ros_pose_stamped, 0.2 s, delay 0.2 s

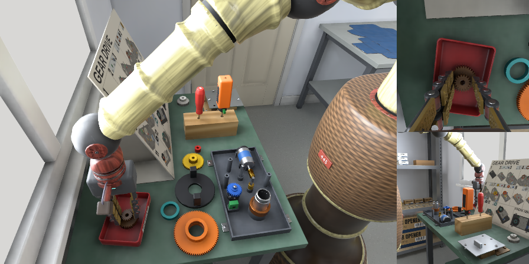R 801 61 39, 0 0 -100, -100 4 0, 34. Base. Camera 685 394 617, -15 -71 -69, -98 19 2
pose: {position: {x: 0.8012, y: 0.0612, z: 0.0393}, orientation: {x: -0.692, y: 0.722, z: -0.002, w: 0.001}}
gripper: {position: 0.0338}
base: {forward: 0.0000, left: 0.0000, turn_left: 0.000}

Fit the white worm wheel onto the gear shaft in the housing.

pose: {position: {x: 0.7922, y: 0.0609, z: 0.0755}, orientation: {x: -0.692, y: 0.722, z: -0.002, w: 0.001}}
gripper: {position: 0.0377}
